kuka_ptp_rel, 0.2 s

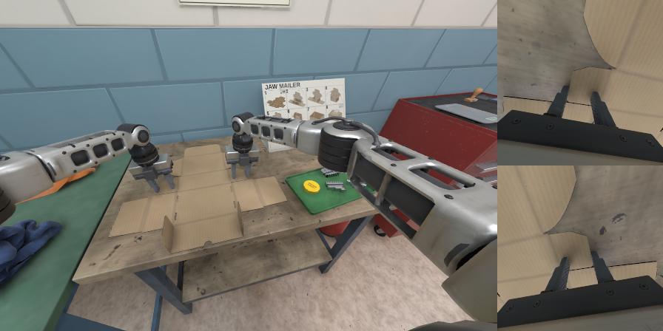R joints 82 11 -94 45 92 -78 34, 587 -99 14, 0 8 -100, 0 -100 -8, 41. L joints 83 22 -97 51 94 -77 29, 587 175 14, 0 -8 -100, 1 -100 8, 42. Torso joints 412. Base. Head -13 39. Camera 122 -20 445, 75 -18 -63, -23 -97 0

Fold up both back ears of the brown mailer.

R: PTP_REL {A1 0.34, A2 2.31, A3 1.68, A4 2.85, A5 1.07, A6 0.54, A7 0.24}
R: GRIP(40.1)
L: PTP_REL {A1 0.36, A2 1.88, A3 1.74, A4 1.78, A5 1.33, A6 0.01, A7 -0.29}
L: GRIP(40.3)
